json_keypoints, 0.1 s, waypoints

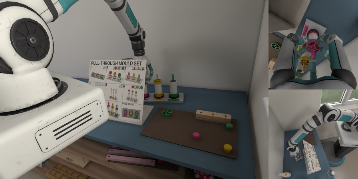R 657 257 117, 0 0 -100, 100 -3 0, 46, tips 0 -31 146, 29 -10 146, 18 25 146, -18 26 146, -30 -10 146. Base. Camera -2 -375 495, 61 67 -42, 68 -72 -13
{"arm": {"points": [656.4, 257.3, 237.4, 623.3, 257.9, 117.4, 689.7, 256.2, 117.5], "thumb": [0.0, -31.4, 146.2], "index": [29.0, -9.6, 145.9], "middle": [17.9, 24.8, 146.4], "ring": [-18.2, 25.8, 146.4], "little": [-30.1, -9.9, 146.4]}, "base": [0.0, 0.0, 0.000]}

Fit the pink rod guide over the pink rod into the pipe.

{"arm": {"points": [657.1, 256.7, 249.1, 619.7, 258.2, 129.1, 694.3, 256.3, 129.0], "thumb": [0.0, -35.8, 146.1], "index": [33.6, -11.5, 145.9], "middle": [21.1, 28.9, 146.4], "ring": [-20.8, 29.4, 146.4], "little": [-34.5, -10.8, 146.3]}, "base": [-0.3, 0.3, 0.000]}
